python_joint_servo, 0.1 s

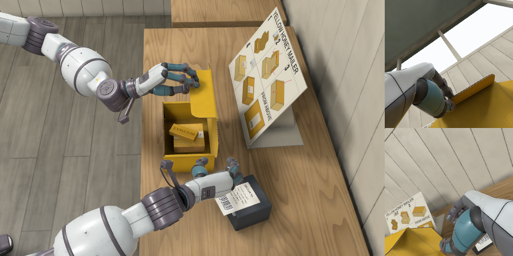R joints 48 53 -6 91 84 -39 44, 836 -458 180, 42 81 -42, 89 -46 0, 47, tips 22 24 153, 29 92 155, 6 92 155. L joints 83 16 -75 93 -59 -54 100, 861 -192 233, 92 -29 -25, -24 7 -97, 0, tips 22 -48 153, 30 -67 156, 5 -68 154. Torso joints 407. Base. Camera 476 -1179 1197, 25 63 -74, 94 -35 2
right.servo_j([0.837, 0.933, -0.099, 1.584, 1.462, -0.674, 0.775])
right.gripper.move(0.047)
right.move_thumb(0.022, 0.024, 0.153)
right.move_index(0.029, 0.092, 0.155)
right.move_middle(0.006, 0.092, 0.155)
left.servo_j([1.453, 0.274, -1.301, 1.624, -1.025, -0.951, 1.751])
left.gripper.move(0.000)
left.move_thumb(0.022, -0.048, 0.153)
left.move_index(0.030, -0.067, 0.156)
left.move_middle(0.005, -0.068, 0.154)
torso.move(0.407)
base.move(0.000, 0.000, 0.000)

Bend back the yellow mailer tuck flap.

right.servo_j([0.839, 0.932, -0.100, 1.582, 1.462, -0.675, 0.774])
right.gripper.move(0.042)
right.move_thumb(0.022, 0.028, 0.153)
right.move_index(0.029, 0.088, 0.155)
right.move_middle(0.006, 0.088, 0.155)
left.servo_j([1.449, 0.274, -1.302, 1.618, -1.024, -0.950, 1.750])
left.move_thumb(0.023, -0.055, 0.151)
left.move_index(0.029, -0.061, 0.154)
left.move_middle(0.005, -0.066, 0.153)
